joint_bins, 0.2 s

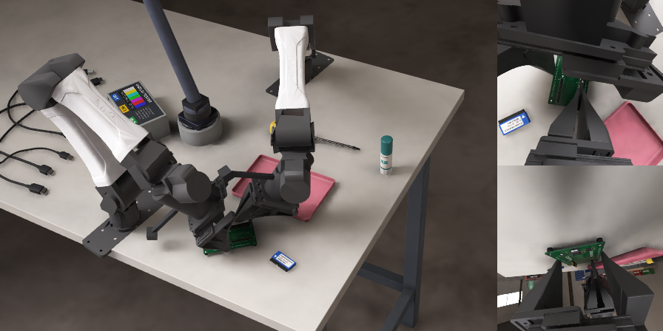R joints 7 -31 158 20 62 -35, 266 -216 864, 42 53 -74, -78 63 1, 69. L joints 52 49 65 57 59 104, 276 -174 889, -33 -42 -84, -77 64 -2, 5. Camera 1135 -940 2142, -52 50 -70, 75 65 -10

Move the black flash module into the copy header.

128 128 128 128 128 128 200 124 127 137 118 113 126 0
